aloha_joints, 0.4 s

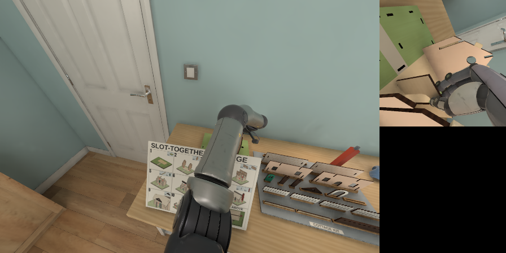R joints 15 110 42 61 75 -78 -150, -25 -672 81, 1 -26 -97, 100 1 1, 0, tips 13 35 104, 21 45 105, 4 45 105, -9 36 48. Torso joints 747. Base. Head -75 40. Camera 71 -83 630, 20 -74 -64, -96 -27 0
[0.254, 1.925, 0.726, 1.071, 1.309, -1.360, -2.617, 0.00, 0.013, 0.035, 0.104, 0.021, 0.045, 0.105, 0.004, 0.045, 0.105, -0.009, 0.036, 0.048, 0.747, 0.000, 0.000, 0.000, -1.301, 0.698]

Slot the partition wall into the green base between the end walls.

[0.284, 1.891, 0.688, 1.043, 1.327, -1.359, -2.615, 0.00, 0.017, 0.062, 0.090, 0.017, 0.033, 0.100, 0.004, 0.032, 0.098, -0.009, 0.036, 0.047, 0.747, 0.000, 0.000, 0.000, -1.299, 0.699]
